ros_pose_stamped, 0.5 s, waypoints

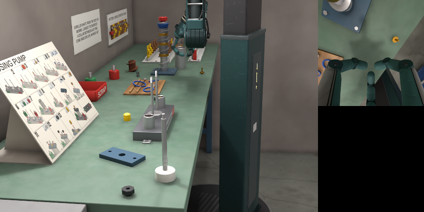R 211 -191 103, -5 -2 -100, -97 -24 5, 19, tips 0 -18 137, 15 9 136, -15 9 136. Base. Camera -621 1630 477, 46 -84 -29, -88 -47 -3
pose: {position: {x: 0.2111, y: -0.1912, z: 0.1035}, orientation: {x: 0.789, y: -0.614, z: -0.012, w: 0.024}}
gripper: {position: 0.0188}
thumb: {thumb_x: 0.0000, thumb_y: -0.0178, thumb_z: 0.1366}
index: {index_x: 0.0151, index_y: 0.0087, index_z: 0.1365}
middle: {middle_x: -0.0155, middle_y: 0.0089, middle_z: 0.1360}
base: {forward: 0.0000, left: 0.0000, turn_left: 0.000}

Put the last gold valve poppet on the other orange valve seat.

pose: {position: {x: 0.1803, y: -0.2838, z: 0.0732}, orientation: {x: 0.730, y: -0.684, z: 0.001, w: 0.006}}
gripper: {position: 0.0190}
thumb: {thumb_x: 0.0000, thumb_y: -0.0174, thumb_z: 0.1364}
index: {index_x: 0.0152, index_y: 0.0086, index_z: 0.1364}
middle: {middle_x: -0.0156, middle_y: 0.0089, middle_z: 0.1359}
base: {forward: -0.0001, left: 0.0000, turn_left: 0.000}
